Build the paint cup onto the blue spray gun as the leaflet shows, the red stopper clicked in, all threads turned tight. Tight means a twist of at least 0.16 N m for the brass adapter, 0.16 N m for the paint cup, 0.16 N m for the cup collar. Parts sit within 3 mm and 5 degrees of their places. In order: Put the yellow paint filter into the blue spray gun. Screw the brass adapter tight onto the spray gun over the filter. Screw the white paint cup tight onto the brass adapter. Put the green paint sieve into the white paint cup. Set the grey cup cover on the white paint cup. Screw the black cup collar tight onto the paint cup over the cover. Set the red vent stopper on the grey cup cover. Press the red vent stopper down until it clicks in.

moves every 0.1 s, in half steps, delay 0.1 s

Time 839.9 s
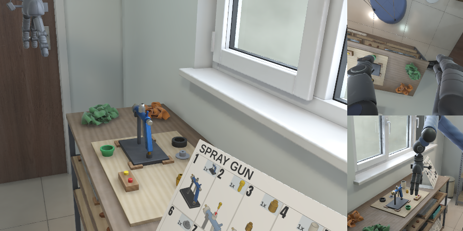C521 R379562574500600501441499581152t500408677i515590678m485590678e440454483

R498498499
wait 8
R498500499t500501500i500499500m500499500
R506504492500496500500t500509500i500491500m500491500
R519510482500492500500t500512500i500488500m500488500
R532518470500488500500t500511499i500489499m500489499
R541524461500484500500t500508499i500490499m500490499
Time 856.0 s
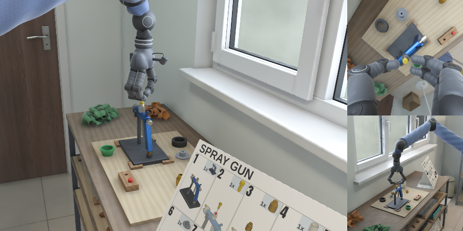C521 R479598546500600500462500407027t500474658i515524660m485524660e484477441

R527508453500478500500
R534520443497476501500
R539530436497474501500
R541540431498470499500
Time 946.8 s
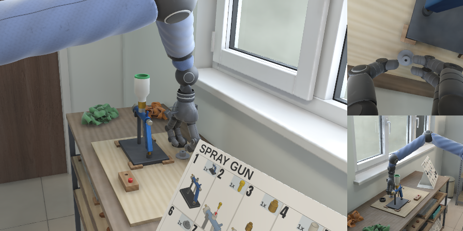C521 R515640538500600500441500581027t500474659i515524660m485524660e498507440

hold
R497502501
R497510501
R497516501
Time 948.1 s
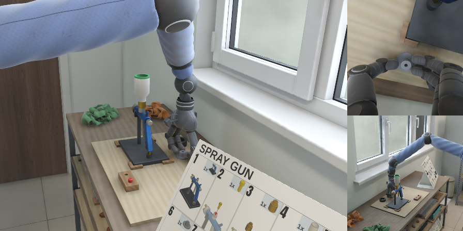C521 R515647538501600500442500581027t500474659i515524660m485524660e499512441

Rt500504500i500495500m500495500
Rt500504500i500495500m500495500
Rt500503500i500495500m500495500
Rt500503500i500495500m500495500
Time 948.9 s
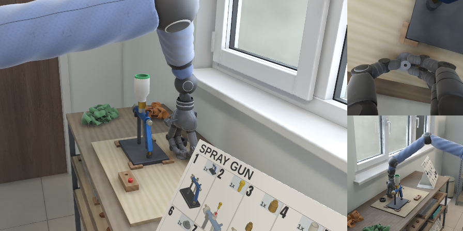C521 R515647538501600500441500581013t500479659i515514661m485516660e499512441

hold
Rt500504498i500497498m500496498
Rt500504499
hold
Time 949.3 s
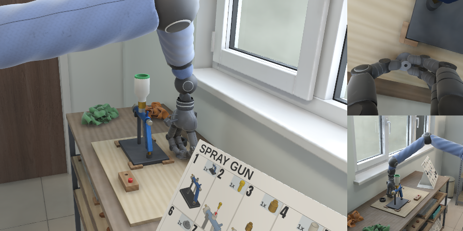C521 R515647538501600500441500581012t500481658i515514660m485515660e499512441

hold
R497492501
R497484501500498500500
R497468501500494500500
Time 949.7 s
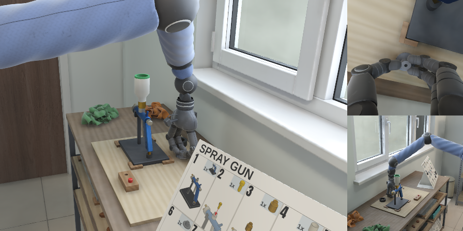C521 R515647538501600500441500581011t500481658i515515660m485515660e499511440

R497454501500488500500e494474499
R497440503500482500500e489462500
R495430507500478500500e487456501
R495418507500474500500e485452500
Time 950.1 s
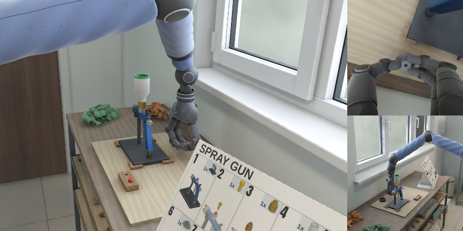C521 R515636539501600501433500574011t500481658i515515660m485515660e496503439

R492410508500468500500e481446498
R488404508499464502500e477442499
R485398509499462502500i500495498m500495498e473438501
R480396511499460502500t500505499e471436501
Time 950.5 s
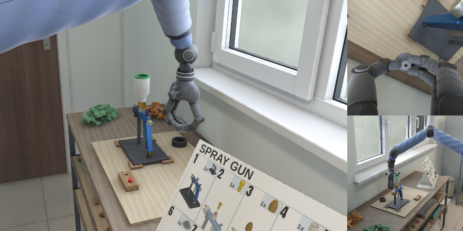C521 R513614541500600501415499552011t500481658i515515660m485515660e491489438

R476396511499460502500t500505498m500494497e469436502
R468396512499458502500e465438505
R462398512499456502500e463438506
R455406513499456502500e462442507
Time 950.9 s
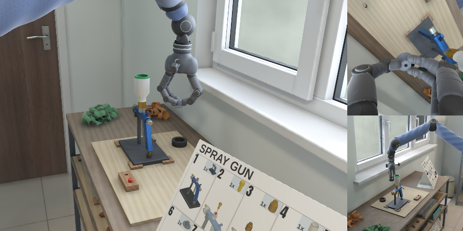C521 R508595543499600502404499527011t500481658i515514660m485515660e484473437

R449414513499458502500e462446507
R442422514499460502500e462450507
R438430512499462502500e464454508
R436442511499462502500e467460510
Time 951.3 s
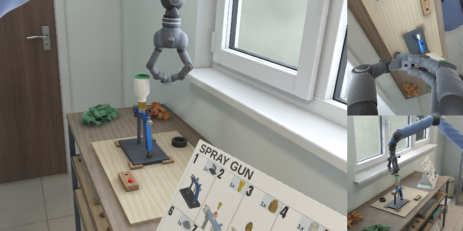C521 R497577545498600501400498495011t500481658i515514660m485515660e475461438

R434452511499464502500e470466509
R437464510499470502500e474474509
R444472508499474502500
R454480506499480502500
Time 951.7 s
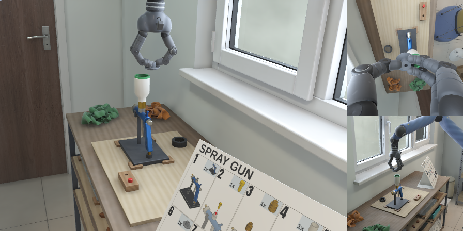C521 R483568547497600500404498471011t500481658i515514660m485515660e468454439

R461490505499484502500
R477498503
R490502502
R498504499
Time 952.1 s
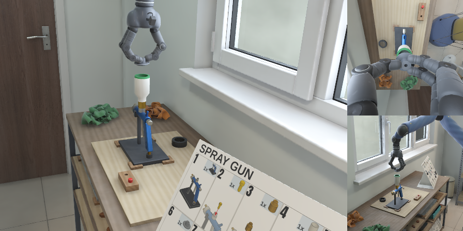C521 R477567548497600499408497461011t500481658i515514660m485515660e467453440

R498500499
hold
hold
R497504501
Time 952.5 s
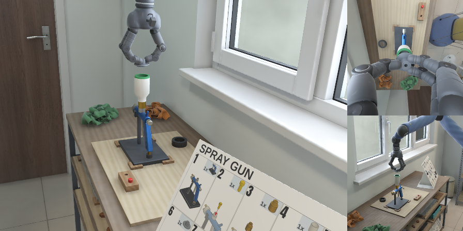C521 R477567548496600499408497462011t500481658i515514660m485515660e467453440

R497510501499500502500
R500516500498500504500
R500520500498500504500
R498522499
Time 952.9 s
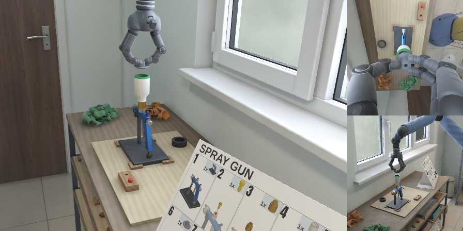C521 R477570548495600499408495462011t500481658i515514660m485515660e469456441

R497520501499500502500
R497516501
R497512501
R496508500
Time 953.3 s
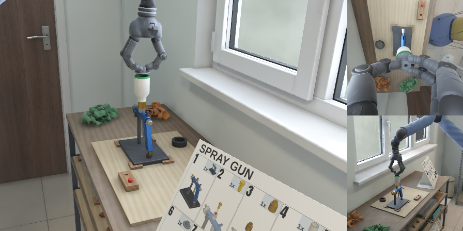C521 R478575548493600498408493462011t500481658i515514660m485515660e471458442

R496508500
R496506500
R497506501
Rt500504499i500494497
